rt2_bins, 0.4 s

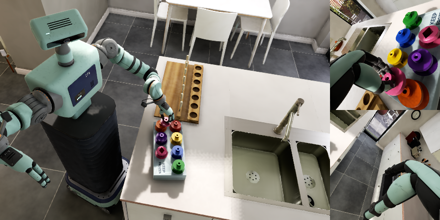R 313 -466 503, 0 0 -100, 100 0 0, 81, tips 13 -10 103, 18 89 104, 3 90 105. L 450 140 143, 0 1 -100, -100 4 0, 13, tips 12 -26 105, 20 -51 105, 6 -54 106. Base. Camera 728 -578 1160, -24 59 -77, 89 46 8

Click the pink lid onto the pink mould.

0 128 128 128 128 128 128 0 128 128 128 128 128 128 128 128 128 155 60 130 129 128 108 254 128 128 128 128 128 128 128 128 128 128 128 128
